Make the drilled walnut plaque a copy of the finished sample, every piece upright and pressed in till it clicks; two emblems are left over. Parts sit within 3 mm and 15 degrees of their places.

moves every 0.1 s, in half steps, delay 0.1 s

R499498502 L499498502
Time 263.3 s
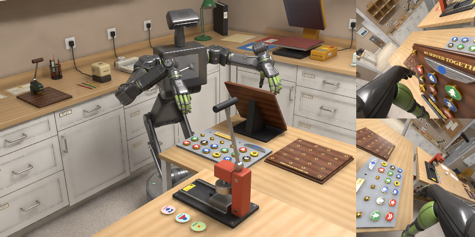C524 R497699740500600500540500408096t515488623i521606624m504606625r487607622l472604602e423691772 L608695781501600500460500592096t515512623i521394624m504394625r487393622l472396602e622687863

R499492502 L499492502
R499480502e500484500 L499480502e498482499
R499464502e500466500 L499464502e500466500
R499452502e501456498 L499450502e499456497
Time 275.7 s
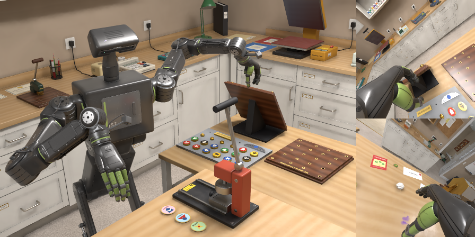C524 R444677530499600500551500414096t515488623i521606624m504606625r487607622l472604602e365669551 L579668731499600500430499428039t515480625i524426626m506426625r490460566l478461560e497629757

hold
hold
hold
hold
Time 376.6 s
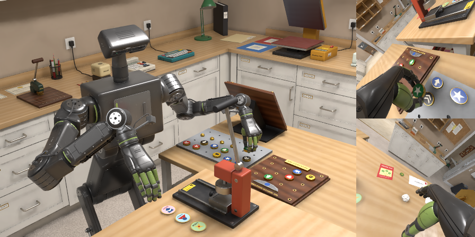C524 R466677527499600500559500419096t515488623i521606624m504606625r487607622l472604602e387669542 L573734690499600501469499595032t514480624i524432625m506433625r490459557l479459551e499704742

L558498425498502499500m500507498r500498499
L543498444499502497500
L527500465
L512502482
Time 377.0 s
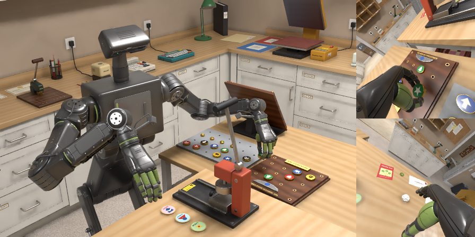C524 R466677527499600500559500419096t515488623i521606624m504606625r487607622l472604602e387669542 L585734675500600501470499596032t514480624i524432625m506433625r490457556l478459551e517702736

L504502493
L501498498
hold
hold
hold
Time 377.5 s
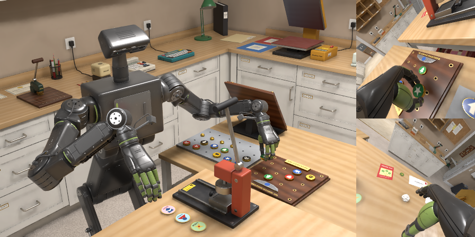C524 R466677527499600500559500419096t515488623i521606624m504606625r487607622l472604602e387669542 L587735674500600501470499595032t514480624i524432625m506433625r490457556l478459551e520702734

hold
L496496500
L495496502
hold
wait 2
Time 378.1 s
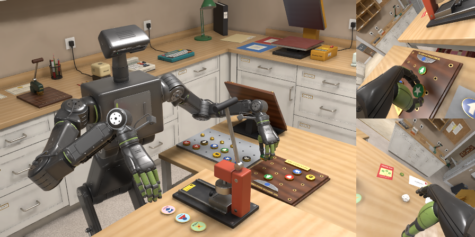C524 R466677527499600500559500419096t515488623i521606624m504606625r487607622l472604602e387669542 L586735674500600501470499595032t514480624i524432625m506433625r490457556l478459551e519702735

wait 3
L497514498
L497530496500502500500
L499536497
L499532497
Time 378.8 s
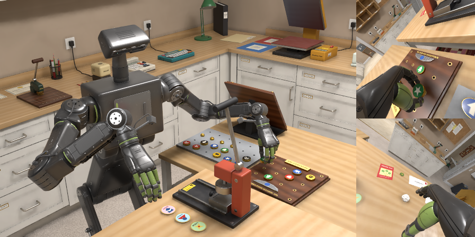C524 R466677527499600500559500419096t515488623i521606624m504606625r487607622l472604602e387669542 L586739673500600501471499596032t514480624i524432625m506433625r490457556l478459551e519703734

L497528501
L497520501500500500500
L497512501
L497506501
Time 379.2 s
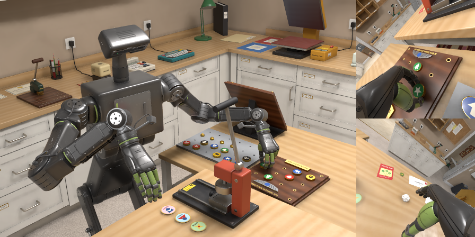C524 R466677527499600500559500419096t515488623i521606624m504606625r487607622l472604602e387669542 L586745673499600501471499596032t514480624i524432625m506433625r490457556l478459551e518704733

L497502501
hold
hold
hold
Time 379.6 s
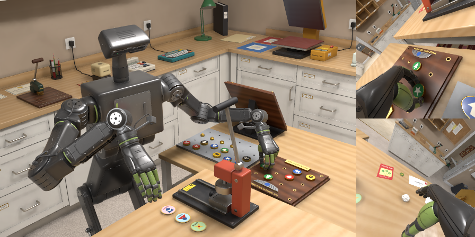C524 R466677527499600500559500419096t515488623i521606624m504606625r487607622l472604602e387669542 L586746673500600501471499596032t514480624i524432625m506433625r490457556l478459551e518705732

Lt500492499i499504499m500504499
Lt500501500i500501500m500501500
Lt500502500i500498500m500498500
Lt500504500i500496500m500496500
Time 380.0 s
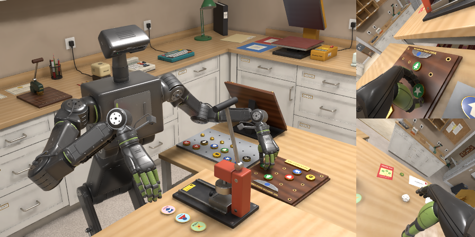C524 R466677527499600500559500419096t515488623i521606624m504606625r487607622l472604602e387669542 L586746673500600501471499596034t514481624i524432625m506432625r490457556l478459551e518705732

Lt500506500i500491500m500490500r500501502l500501501
Lt501504500r500504503l501503503
L498498499t501500500r500501505l500502505
Li500499500r500501503
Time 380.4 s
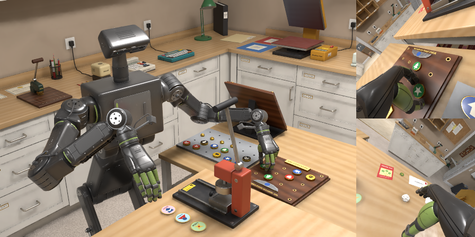C524 R466677527499600500559500419096t515488623i521606624m504606625r487607622l472604602e387669542 L586746673500600501471499596048t514486624i524423625m506423625r490459558l479461553e518705733

L497492501r500499505
L497484501t500499500l501500502
L496480503
L496482507r500500502l501500502
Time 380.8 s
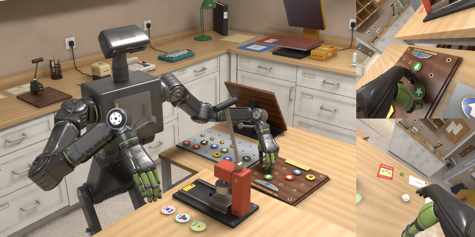C524 R466677527499600500559500419096t515488623i521606624m504606625r487607622l472604602e387669542 L586744673500600501471499596047t515484624i524423625m506422625r490459564l479461557e518705733

L492486518502500501500l500500502
L488492530504500500500
L489498533504500500500r500501501l500500501
L490502526503500502500
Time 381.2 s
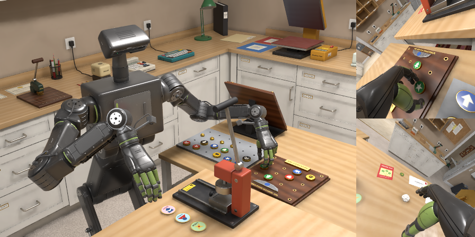C524 R466677527499600500559500419096t515488623i521606624m504606625r487607622l472604602e387669542 L585742678500600503471497596047t515484624i524423625m506422625r490459565l479461559e517703735

L491506516
L494510506
L499512502
L499514502
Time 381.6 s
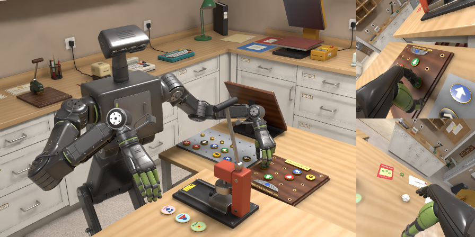C524 R466677527499600500559500419096t515488623i521606624m504606625r487607622l472604602e387669542 L584744680499600503471496596046t515484624i524423625m506423625r490460566l479461559e515703736

L499518502
L499522502i499498500m501499501
L498522503
hold
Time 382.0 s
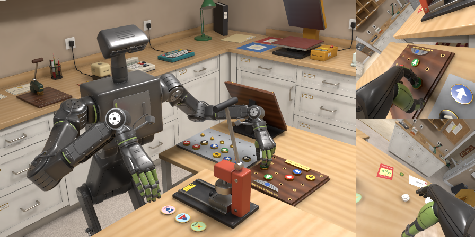C524 R465677527500600500559500419096t515488623i521606624m504606625r487607622l472604602e387669542 L584744680500600502471498596045t515484624i524424625m506424624r490460566l479461559e514704736

Li499497501m501497501
Li499496501m501497502
hold
L498512503t500502500i499493501m501494502
L498498503i499492501m501493502
L498482503m501493502
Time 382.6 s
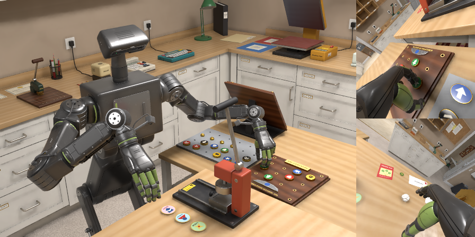C524 R465677527500600500559500419096t515488623i521606624m504606625r487607622l472604602e387669542 L584744680500600502471498596047t515485624i524422625m506423625r490460566l479461559e514704736

L495466504
L481456517503502499500i500502500m500500499
L457458540500506500500i501504500m499503499
L434468564498508499500
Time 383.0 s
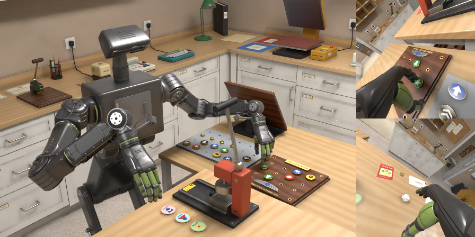C524 R466677527499600500559500419096t515488623i521606624m504606625r487607622l472604602e387669542 L583739682499600504472496596054t515486624i523417626m507417626r490460566l479461559e514702738

L420480581498510499500
L413488589499510502500
L411492590499510502500
L411498590498512499500
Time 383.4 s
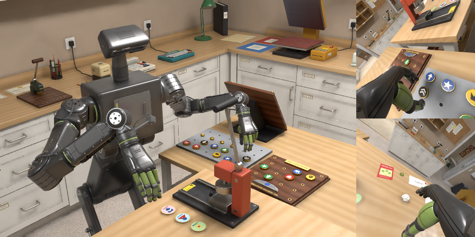C524 R466677528499600500559500419096t515488623i521606624m504606625r487607622l472604602e387669542 L564734701499600503479497598051t515486624i524420626m506420626r490460566l479461559e497701745

L411500590498512499500
L413502589499510502500
L418506585499510502500
L428512575499510502500
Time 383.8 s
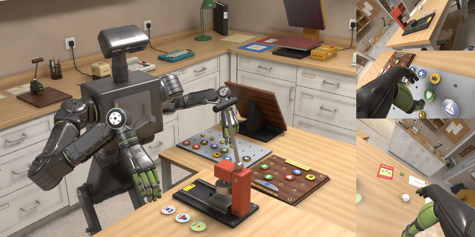C524 R466677527499600500559500419096t515488623i521606624m504606625r487607622l472604602e387669542 L545734720500600501487499599051t515486624i524420626m506420626r490460566l479461559e476698748

L443516557500506500500
L463518537500504500500
L484518516
L495514504
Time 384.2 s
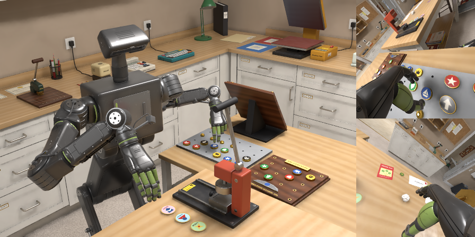C524 R465677528500600500559500419096t515488623i521606624m504606625r487607622l472604602e387669542 L535737731500600500491500600051t515486624i524420626m506420626r490460566l479461559e464696748

L500508500
hold
hold
hold
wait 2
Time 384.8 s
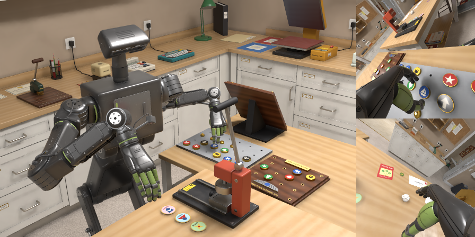C524 R466677528499600500559500419096t515488623i521606624m504606625r487607622l472604602e387669542 L534739732500600501491499600051t515486624i524420626m506420626r490460566l479461559e464696747

L502498497
hold
hold
hold
L500508500
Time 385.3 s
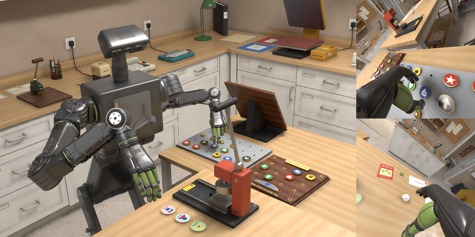C524 R466677528499600500559500419096t515488623i521606624m504606625r487607622l472604602e387669542 L535739731500600501491499600051t515486624i524420626m506420626r490460566l479461559e464696747

L498520499
L499528497
L499530497
L499528497
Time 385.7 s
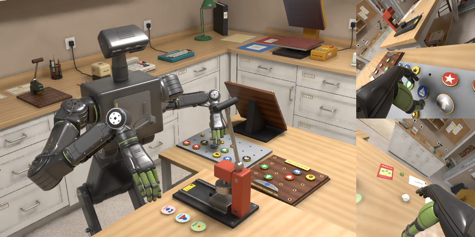C524 R465677528499600500559500419096t515488623i521606624m504606625r487607622l472604602e387669542 L535743731500600501491499600051t515486624i524420626m506420626r490460566l479461559e464698746

L498522499
L498514499
L500508500
L500504500
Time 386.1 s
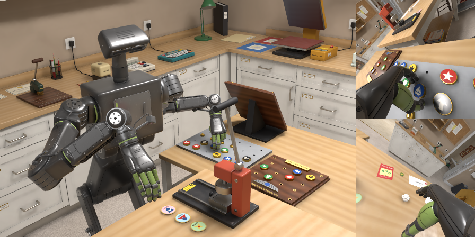C524 R466677528499600500559500419096t515488623i521606624m504606625r487607622l472604602e387669542 L535748731500600501491499600051t515486624i524420626m506420626r490460566l479461559e464699745

Lm500501500
hold
Lt500499500
Lt500494500i500506500m500506500
Lt500488500i500512500m500512500
L500504500i500513500m500512500
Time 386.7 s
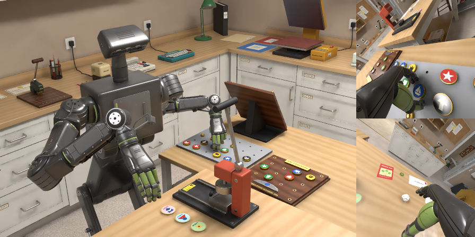C524 R465677527500600500559500419096t515488623i521606624m504606625r487607622l472604602e387669542 L535748731500600500491500600050t515486624i524421626m506421625r490460566l479461559e464700745

Lt500488500i499507500m500505500
Lt500499500i499504500m500502500
Lt501494499i499504499m500502499
Lt501489497i499507498m500505498r500500497l500499498
Lt502484497i499508498m500506498l501500497
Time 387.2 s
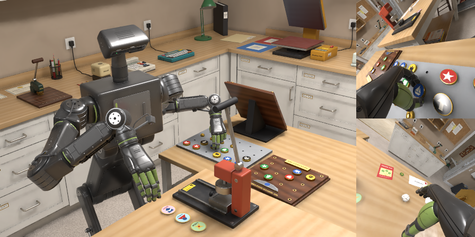C524 R465677527500600500559500419096t515488623i521606624m504606625r487607622l472604602e387669542 L535748731500600501491499600034t514481625i524431626m506432625r490460566l479461559e464699745

Lr500500497l501499497
Lt501484497i499509498m500506498r500500497l501499498
Lr500500497l500500498
Lr500500497l500500498
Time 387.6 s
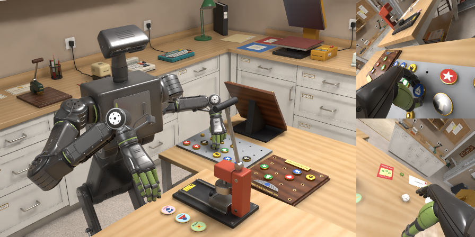C524 R465677527500600500559500419096t515488623i521606624m504606625r487607622l472604602e387669542 L535748731500600501491499600032t515480625i524431626m506433625r490460562l479460556e464699745

hold
Lr500499497l500499498
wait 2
L500502500r499499498l500499498
L500492500
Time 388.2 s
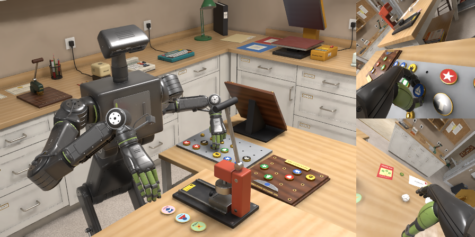C524 R465677527500600500559500419096t515488623i521606624m504606625r487607622l472604602e387669542 L535748731500600501491499600032t515480625i524431626m506433625r490459558l479459553e464699745

L500480500
L500464500r500498499
L504454493
L518452471
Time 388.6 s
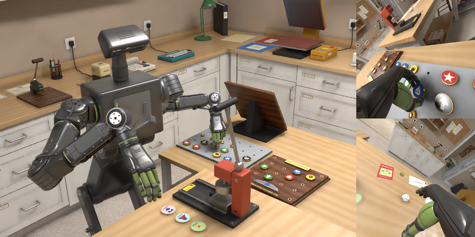C524 R466677528499600500559500419096t515488623i521606624m504606625r487607622l472604602e387669542 L535744731500600501491499600032t514480624i524432626m506433625r490458556l478458551e464698746

L535454446
L551464421e558514503
L563476404499502502500e577522497
L568486398
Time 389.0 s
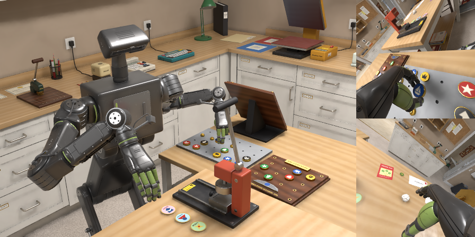C524 R465677528500600500559500419096t515488623i521606624m504606625r487607622l472604602e387669542 L542735720500600501491499600032t514480624i524432626m506433625r490457556l478458551e471698748

L569492397500502500500
L569496397
L568496398
L568496398498502499500
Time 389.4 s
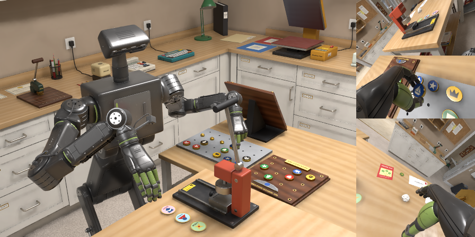C524 R466677527499600500559500419096t515488623i521606624m504606625r487607622l472604602e387669542 L557734698499600501493499600032t514480624i524432626m506433625r490457556l478458551e492702745

L568498398
L569498397499502497500
L568498396
L567496397498502499500
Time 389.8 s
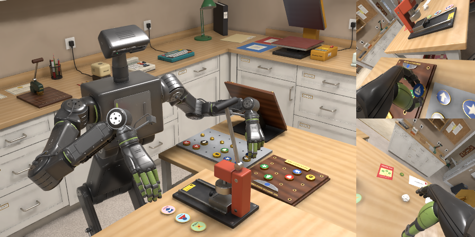C524 R466677527499600500559500419096t515488623i521606624m504606625r487607622l472604602e387669542 L573734675499600501495499600032t514480624i524432626m506433625r490457556l478458551e514702738

L567498400
L565498404e581484429
L560498410t503484496e569490422
L550498423499502497500
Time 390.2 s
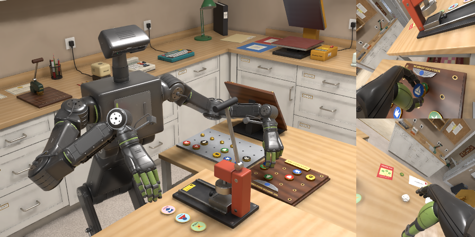C524 R466677527499600500559500419096t515488623i521606624m504606625r487607622l472604602e387669542 L588734653499600501496499600032t514480624i524432626m506433625r490457556l478458551e534698724

L538498441
L521500462
L510504478
hold
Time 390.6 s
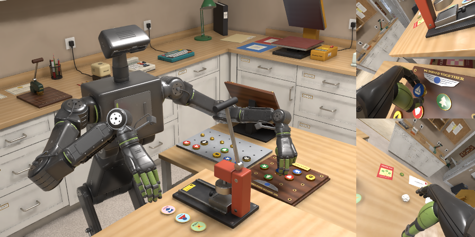C524 R466677527499600500559500419096t515488623i521606624m504606625r487607622l472604602e387669542 L597734640499600502496498600032t515479624i524431626m506433625r490457556l478458551e543696711

L499498497498500499500t501485497
hold
hold
hold
hold
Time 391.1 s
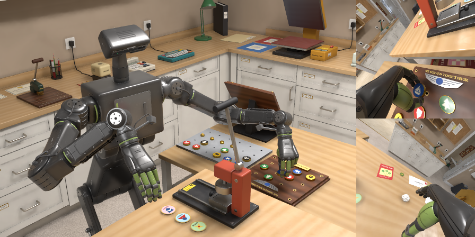C524 R466677527499600500559500419096t515488623i521606624m504606625r487607622l472604602e387669542 L598735639500600501496499600032t515479624i524431626m506433625r490457556l478458551e544697710

L495496502
hold
hold
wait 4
L499514502
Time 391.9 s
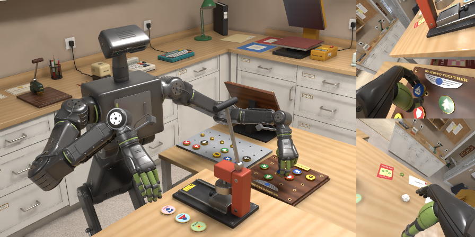C524 R466677527499600500559500419096t515488623i521606624m504606625r487607622l472604602e387669542 L597735639500600501496499600032t515479624i524431626m506433625r490457556l478458551e544697710

L499532502
L500538500t500485497
L500532500
L498526499
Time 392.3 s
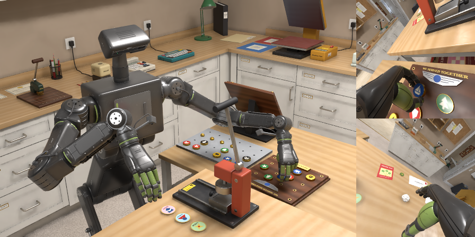C524 R466677527499600500559500419096t515488623i521606624m504606625r487607622l472604602e387669542 L598741639500600501496499600032t515479624i524431626m506433625r490457556l478458551e543699709

L497520501
L496512503
L497508501
hold
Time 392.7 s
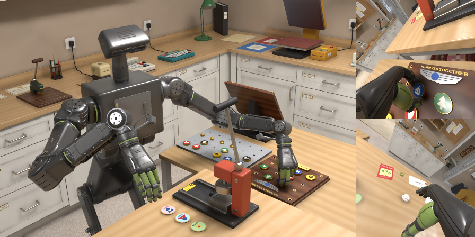C524 R466677527499600500559500419096t515488623i521606624m504606625r487607622l472604602e387669542 L598746639500600501496499600032t514479624i524431626m506433625r490457556l478458551e542700708

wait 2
Lt501492499i500504499m500503499
Lt499500500i500501500m500501500
Lt500502500i500498500m500498500
Lt500504500i500496500m500496500
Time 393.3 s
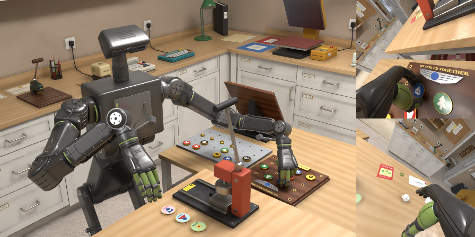C524 R466677527499600500559500419096t515488623i521606624m504606625r487607622l472604602e387669542 L598746639500600501496499600034t514481624i525431626m506432625r490457556l478458551e541701708

Lt500506500i499491500m500490500r500501502l500501501
Lt501504500r500504504l501503503
Lt501501500i499496500m500495500r500501505l501502505
Lt501499500r500501503
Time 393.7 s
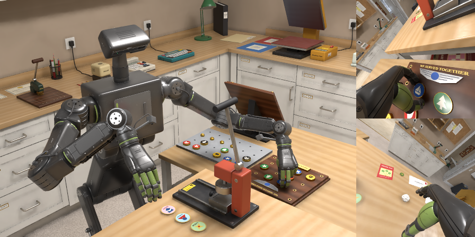C524 R466677527499600500559500419096t515488623i521606624m504606625r487607622l472604602e387669542 L598746639500600501496499600048t514486624i524422626m506423625r490459559l479461553e541701708

L497494501r500499504l500500502
L497484501t500499500r500500503l500500502
L498480503r500499503
L496480507r500500502l500500502
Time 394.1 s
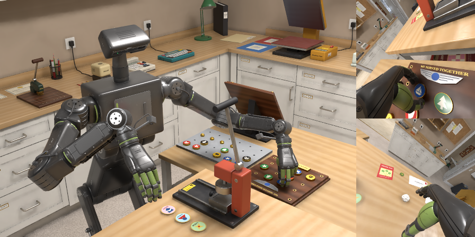C524 R466677527499600500559500419096t515488623i521606624m504606625r487607622l472604602e387669542 L598745639500600501497499600047t515484624i523422626m506423625r490459563l478461557e542700708

L495486518502500501500r500500502l500500502
L496492532504500500500
L495498534504502500500r500501501l501500501
L495502525
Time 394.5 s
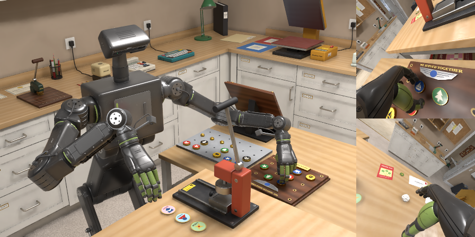C524 R466677527499600500559500419096t515488623i521606624m504606625r487607622l472604602e387669542 L598743644500600503497497600047t515484624i523422626m506423625r490459565l478461559e541699712

L496506516503500499500r500501501
L496508507
L497510501
L497516501
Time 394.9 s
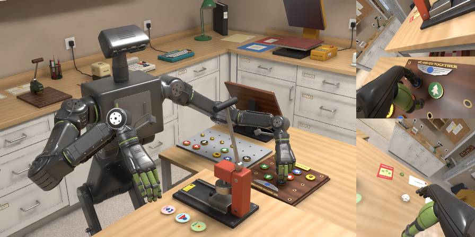C524 R466677527499600500559500419096t515488623i521606624m504606625r487607622l472604602e387669542 L597744646500600504497496600047t515484624i524422626m506423625r490460566l479461559e541698714

L498520503
L498522503i500499500m500499501
L498524503m500498501
hold
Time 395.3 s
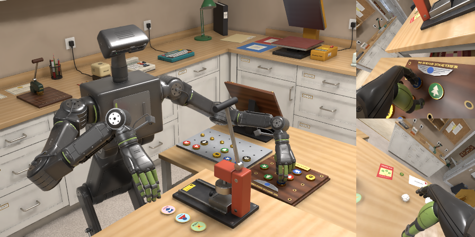C524 R465677527500600500559500419096t515488623i521606624m504606625r487607622l472604602e387669542 L597744646500600502497498600045t515484624i524424625m506424625r490460566l479461559e540699713

Lm500497501
Li500498501m500496501
Li500497501
L497512505t500502500i500495501m500493502
L497498505i500494501m500492502
L497482505
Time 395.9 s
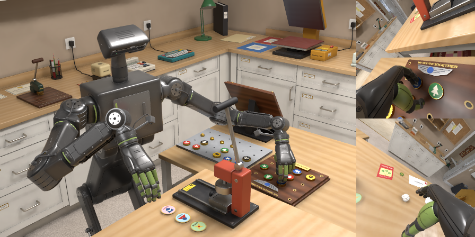C524 R465677527500600500559500419096t515488623i521606624m504606625r487607622l472604602e387669542 L597744646500600502497498600046t515484624i524423625m506423625r490460566l479461559e540699713

L495466504m500494501
L482456515500498500500i500501499m500500499
L458456538i500502500m500503499
L436466561500498500500i500502500m500504499
